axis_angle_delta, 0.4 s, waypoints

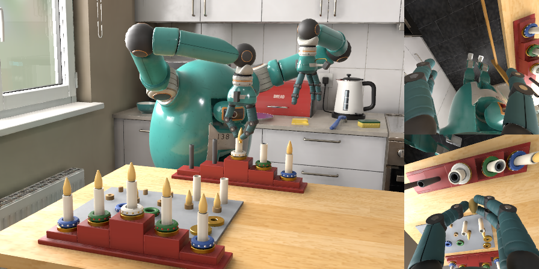R 390 -181 171, -2 0 -100, 91 41 -2, 8, tips 0 -13 145, 12 12 147, -12 13 147. L 350 155 251, 1 0 -100, 19 -98 0, 126, tips 0 75 145, 12 -74 147, -12 -74 147. Base. Camera 1485 -1167 467, -78 60 -20, 61 79 1

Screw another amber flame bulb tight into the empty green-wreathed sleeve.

right position: 2.1 7.2 -0.2; rotation: 0.03 -0.01 1.00 22.0; gripper: 0.0; thumb: 0.0 0.5 -0.2; index: 0.0 -0.4 -0.1; middle: 0.0 -0.4 -0.1
left position: 0.0 0.0 0.0; rotation: -0.82 0.55 0.13 0.1
base: 0.0 0.0 0.0
